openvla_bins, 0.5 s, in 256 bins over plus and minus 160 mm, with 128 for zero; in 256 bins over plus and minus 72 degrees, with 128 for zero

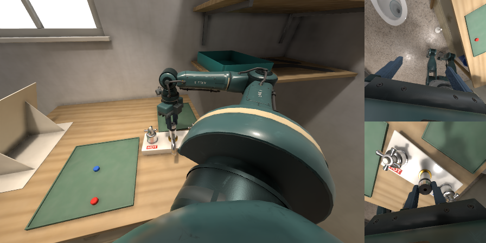R -45 13 558, 1 79 61, 58 -50 64, 32. L -380 232 -65, 0 79 61, 49 -53 69, 110. Base. Head -61 38. Camera 1306, 0 -79 -61

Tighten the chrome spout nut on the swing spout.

128 128 129 128 211 193 1 128 128 128 128 128 128 255 128 128 128 128 128
